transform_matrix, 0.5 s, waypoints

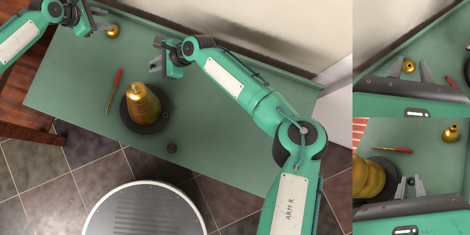R 672 -4 69, -7 64 -77, 99 11 0, 18. L 802 159 95, 29 -58 -76, -90 -45 0, 38. Base. Camera 368 -99 1081, 14 1 -99, 9 -100 1
right matrix: -0.079 0.994 -0.070 0.672 0.764 0.105 0.636 -0.004 0.640 -0.003 -0.768 0.069; gripper: 0.018
left matrix: 0.339 -0.895 0.290 0.802 -0.684 -0.446 -0.577 0.159 0.646 -0.003 -0.763 0.095; gripper: 0.038
base: 0.000 0.000 0.000

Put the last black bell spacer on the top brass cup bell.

right matrix: -0.080 0.994 -0.073 0.627 0.763 0.108 0.637 0.002 0.641 -0.005 -0.768 0.257; gripper: 0.000
left matrix: 0.338 -0.895 0.291 0.802 -0.685 -0.446 -0.577 0.159 0.646 -0.004 -0.764 0.096
